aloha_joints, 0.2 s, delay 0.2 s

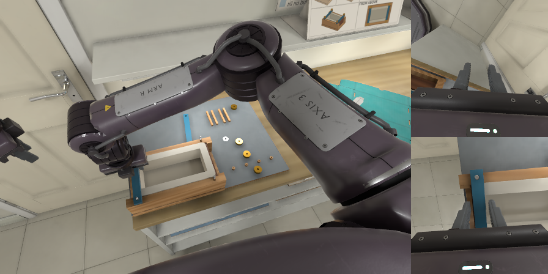R joints 96 -9 -110 82 -70 -7 1, 459 114 109, 26 0 -97, 2 -100 0, 33. L joints 109 63 -111 95 -77 3 63, 528 361 200, 17 0 -99, 85 51 14, 32. Torso joints 819. Base. Head -16 54. Camera 127 -17 660, 56 -17 -81, -28 -96 0
[1.909, 1.095, -1.946, 1.663, -1.337, 0.057, 1.092, 0.29, 1.671, -0.165, -1.927, 1.425, -1.219, -0.118, 0.014, 0.30, 0.819, 0.000, 0.000, 0.000, -0.280, 0.939]

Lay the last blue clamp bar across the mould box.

[1.909, 1.095, -1.946, 1.665, -1.337, 0.056, 1.093, 0.29, 1.698, -0.154, -1.897, 1.460, -1.249, -0.106, 0.034, 0.30, 0.819, 0.000, 0.000, 0.000, -0.280, 0.939]
